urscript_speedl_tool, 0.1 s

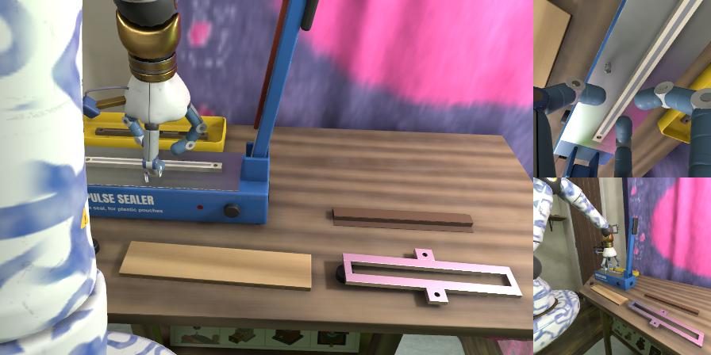R -144 429 544, -5 100 5, 4 -5 100, 30, tips 0 -26 132, 18 12 131, -18 12 131. Base. Camera 527, 2 65 76, 100 -3 0

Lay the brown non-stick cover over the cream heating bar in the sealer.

speedl(in_tool([-0.112, -0.199, -0.006, 0.05, -0.05, 0.01]), a=5)
rq_move(184)
set_thumb([0.000, 0.000, 0.000])
set_index([0.000, 0.000, 0.000])
set_middle([0.000, 0.000, 0.000])
set_base([0.000, 0.000, 0.00])
